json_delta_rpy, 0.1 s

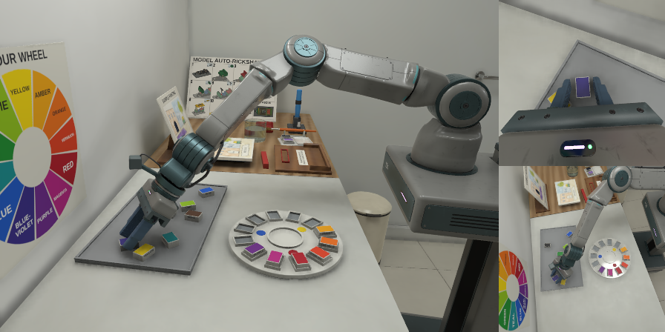R 757 323 32, 54 35 -76, 56 -83 1, 39. Base. Camera 421 924 463, 13 -92 -37, -99 -16 4

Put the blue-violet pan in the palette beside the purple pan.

{"arm": {"position": {"x": -0.1, "y": -0.4, "z": -0.1}}}
